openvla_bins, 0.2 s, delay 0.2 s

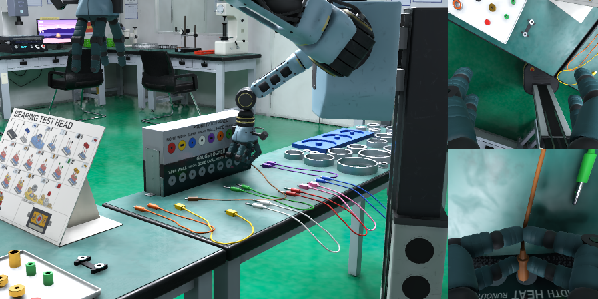R 65 52 1852, -2 97 24, -68 16 -71, 0, tips 19 -6 108, 19 6 108, -19 10 107, -19 -11 107. L -238 -168 1086, 0 97 24, 20 -23 95, 112, tips 19 66 131, 19 -66 131, -19 -66 131, -19 66 131. Base. Camera 538, 0 -97 -24

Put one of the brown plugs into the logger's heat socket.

128 128 128 128 128 128 0 128 128 128 128 128 128 128 128 128 128 128 128 128 128 128 128 128 128 255 128 128 128 128 128 128 128 128 128 128 128 128 128 128 128
